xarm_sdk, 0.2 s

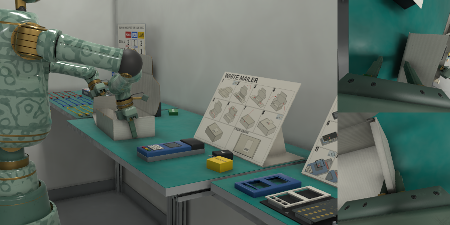R 460 -112 20, 25 -2 -97, -6 -100 0, 9. L 481 275 52, 22 -56 -80, -4 -83 56, 58. Base. Camera -182 -1698 450, 44 87 -20, 89 -45 0
right.set_servo_cartesian([459.9, -111.6, 19.6, 179.8, -14.5, -3.5])
right.set_gripper_position(72)
left.set_servo_cartesian([480.6, 274.7, 52.3, 145.0, -12.0, 5.3])
left.set_gripper_position(448)
base.move(0.0, 0.0, 0.0)

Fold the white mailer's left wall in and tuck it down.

right.set_servo_cartesian([461.0, -109.6, 7.3, 180.4, -15.0, -3.7])
right.set_gripper_position(65)
left.set_servo_cartesian([481.7, 269.8, 50.8, 145.1, -11.7, 5.2])
left.set_gripper_position(452)
base.move(0.0, -0.1, 0.0)
